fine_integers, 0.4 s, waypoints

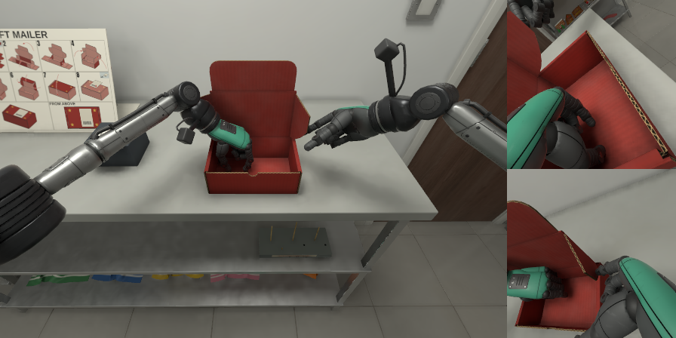R 539 -117 1020, -10 84 -53, 92 -13 -37, 73, tips 15 -12 123, 15 109 122, 6 43 74, -10 40 66, -22 39 60. L 578 43 898, 2 -1 -100, -4 100 -1, 17, tips 14 -24 124, 15 -68 125, 6 -43 75, -10 -40 66, -21 -39 60. Base. Head 0 38. Camera 127 0 1323, 72 0 -69, 0 -100 0
53871,-11691,101986,-17838,-12639,-5771,7347,1512,-1221,12295,1530,10906,12238,631,4347,7431,-987,3988,6599,-2171,3873,5972,57752,4270,89764,-564,31238,-141,1695,1406,-2375,12411,1486,-6825,12548,642,-4315,7459,-966,-4016,6598,-2089,-3894,5968,0,0,0,-1,6647

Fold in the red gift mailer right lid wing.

54379,-6286,101395,-19475,-11816,-8177,6987,1518,-1190,12273,1499,10229,12466,632,4346,7394,-991,3984,6593,-2153,3866,5973,57765,4513,88120,-602,31405,113,2322,1648,-2246,12463,1386,-7718,12654,635,-4316,7469,-970,-4024,6598,-2067,-3885,5972,-6,1,-1,-7,6639
